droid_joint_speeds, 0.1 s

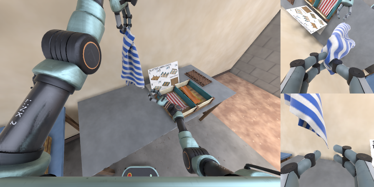R joints 16 3 64 108 -52 -18, 650 -87 282, 66 74 10, 74 -67 1, 26, tips 0 -22 146, 12 21 147, -12 21 147. L joints 103 -13 31 6 -114 -10, 685 72 717, 32 -12 -94, -84 42 -34, 0, tips 0 7 145, 12 -7 145, -12 -4 147. Torso joints 872. Base. Head 0 48. Camera 131 0 852, 67 0 -74, 0 -100 0

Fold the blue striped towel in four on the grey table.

[0.13, -0.19, -0.27, 0.46, 0.02, -0.50, 0.79, 0.000, 0.000, 0.000, 0.000, 0.000, 0.000, 0.000, 0.000, 0.000, 0.09, 0.00, 0.05, -0.06, -0.02, -0.07, 1.00, 0.000, 0.000, 0.000, 0.000, 0.000, 0.000, 0.000, 0.000, 0.000, -0.001, 0.000, 0.000, 0.00, 0.00, 0.00]
